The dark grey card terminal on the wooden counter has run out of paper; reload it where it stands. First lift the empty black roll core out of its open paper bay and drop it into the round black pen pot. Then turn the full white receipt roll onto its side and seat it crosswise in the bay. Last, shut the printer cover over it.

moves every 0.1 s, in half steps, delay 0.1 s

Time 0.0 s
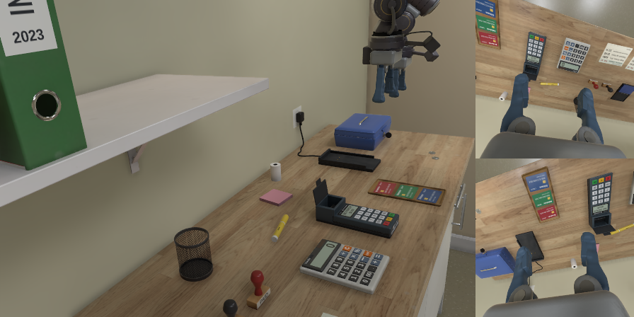C522 R604576529500600500446500416072e655489544 L574562465500600500445500416072e592489414

hold
R500504500 L500504500
R500512500e500512500 L500512500e500512500
R500526500e500526500 L500526500e500526500
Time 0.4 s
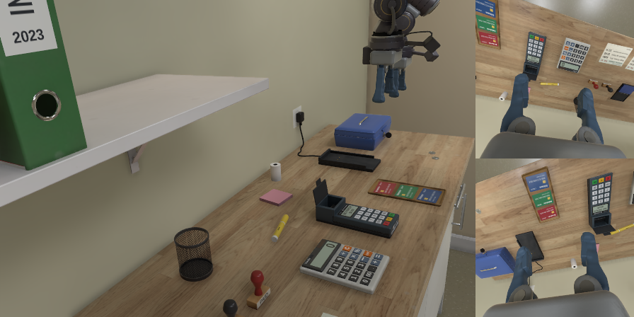C522 R604576529500600500446500416072e655489544 L574562465500600500445500416072e592489414

R500542500e500542500 L500542500e500542500
R500554500e498552500 L500554500e498552500
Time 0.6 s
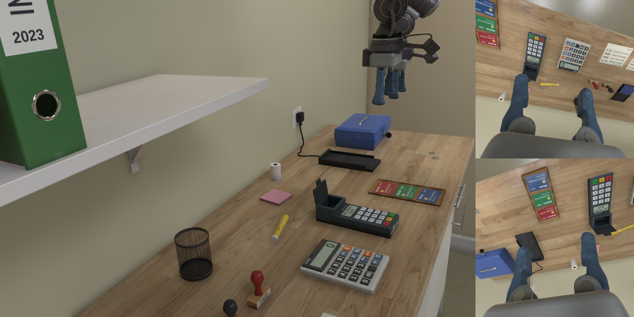C522 R604579529500600500446500416072e654492544 L574564465500600500445500416072e592493414

R500564500e496558501 L500564500e496558501
R500562500e498558502 L500562500e498556500
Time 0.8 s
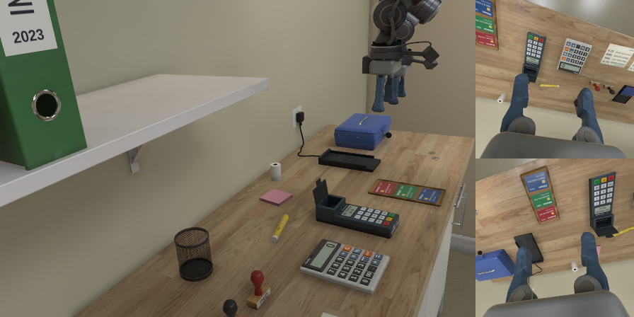C522 R604583529500600500446500416072e654497544 L574569465500600500445500416072e591497414

R500560500e498558502 L500560500e498556500
R500554500e500554500 L500552500e500554500
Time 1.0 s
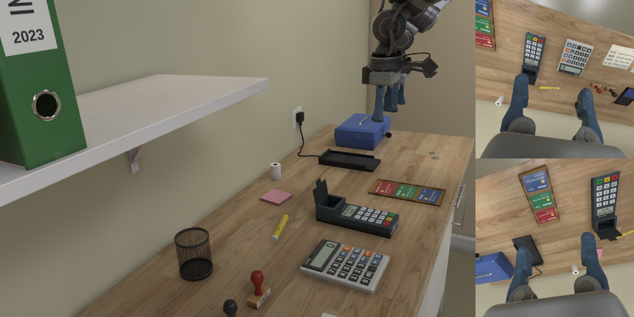C522 R604589529500600500446500416072e654502544 L574575465500600500445500416072e591502414

R500552500e500552500 L500552500e500554500
R500552500e500552500 L500552500e500552500
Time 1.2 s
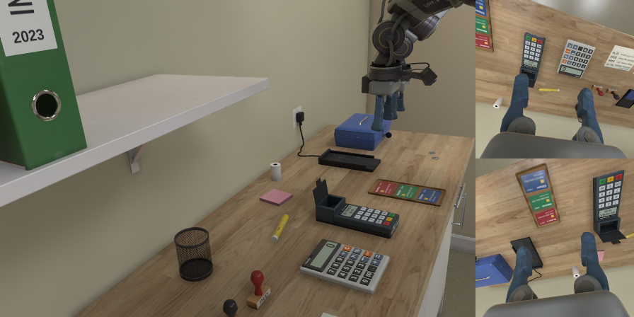C522 R604593529500600500446500416072e654506544 L574579465500600500445500416072e591507414

R500550500e502550500 L500552500e500552500
R500550500e502552500 L500552500e500552500
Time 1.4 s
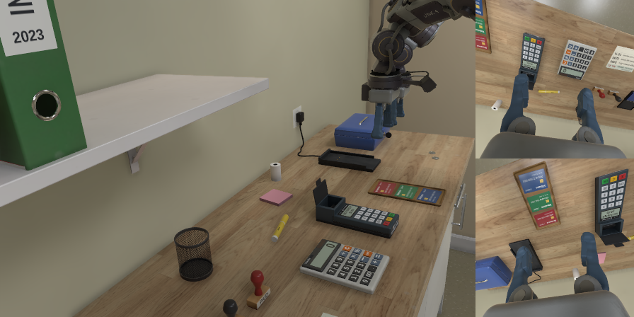C522 R604599529500600500446500416072e654511544 L574585465500600500445500416072e591511414

R500554500e500554500 L500554500e500554500
R500554500e500554500 L500552500e502554500
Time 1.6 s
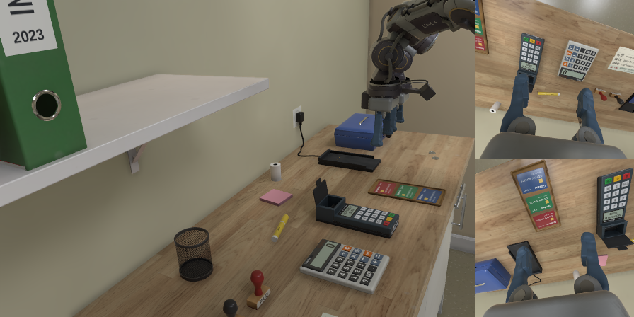C522 R604602529500600500446500416072e654515544 L574588465500600500445500416072e591515414

R500556500e500554500 L500554500e500554500
R500552500e500552500 L500552500e500552500
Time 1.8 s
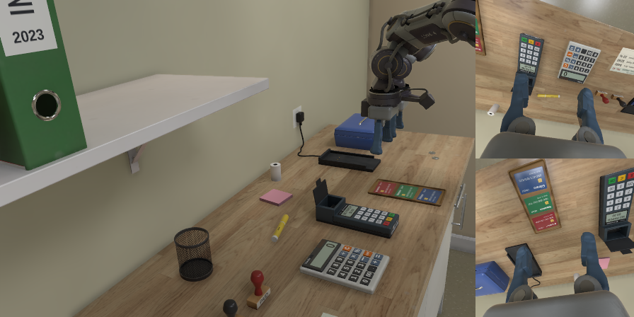C522 R604607529500600500446500416072e654520544 L574592465500600500445500416072e591520414

R500550500e500550500 L500552500e500552500
R500548500e502550500 L500548500e502550500
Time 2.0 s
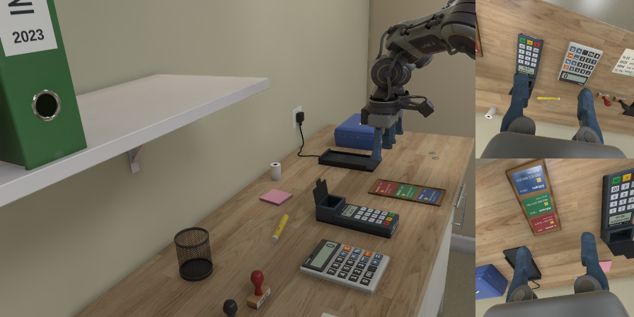C522 R604612529500600500446500416072e654524544 L574598465500600500445500416072e591524414

R500540500e506546499 L500540500e506548499
R500526500e506534499 L500526500e506536499
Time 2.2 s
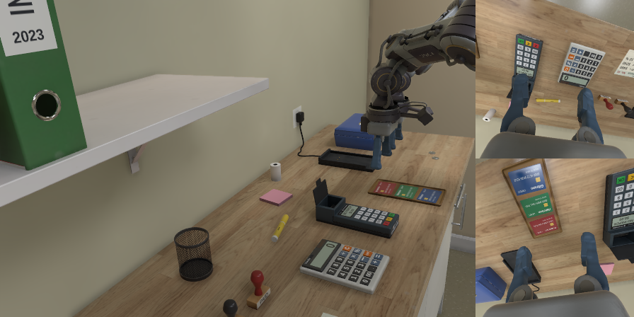C522 R604615529500600500446500416072e654528544 L574601465500600500445500416072e591528414

hold
hold
